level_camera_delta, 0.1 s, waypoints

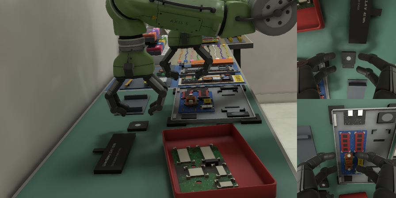R 87 252 1002, 0 100 0, 99 0 -12, 45, tips 19 -31 131, 18 30 131, -18 30 130, -18 -30 130. L -46 281 826, 1 100 0, -99 1 12, 49, tips 18 33 132, 18 -32 132, -18 -32 132, -18 32 132. Base. Camera 324, -2 29 96, 100 8 0

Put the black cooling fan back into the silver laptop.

R493497561500500500499t500500501i500500500m500500500r500500500 L495519511502500501501t500500500i500499500m500499500r500501500 B500500500
